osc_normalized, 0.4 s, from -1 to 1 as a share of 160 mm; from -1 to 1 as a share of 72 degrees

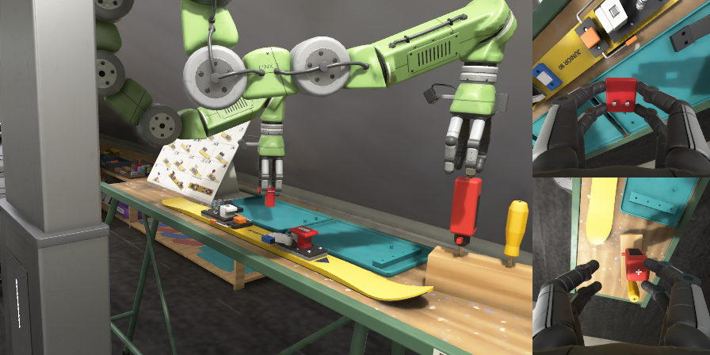R 474 -465 1111, -2 2 -100, 96 27 -1, 61, tips 18 -38 146, 18 39 146, -18 39 146, -18 -39 146. L 474 66 961, 0 0 -100, 58 82 0, 37, tips 19 26 146, 18 -27 146, -18 -27 146, -18 26 146. Base. Camera -359 -856 1249, 65 73 -20, 75 -66 4

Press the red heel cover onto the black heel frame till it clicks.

[0.000, 0.000, 0.000, 0.000, 0.000, 0.000, 0.03, 0.000, 0.000, 0.000, 0.000, 0.000, 0.000, 0.000, 0.000, 0.000, 0.000, 0.000, 0.000, -0.189, 0.188, 0.068, 0.002, -0.006, 0.529, 0.65, 0.000, 0.000, 0.000, 0.000, 0.000, 0.000, 0.000, 0.000, 0.000, 0.000, 0.000, 0.000, 0.000, 0.000, 0.000]
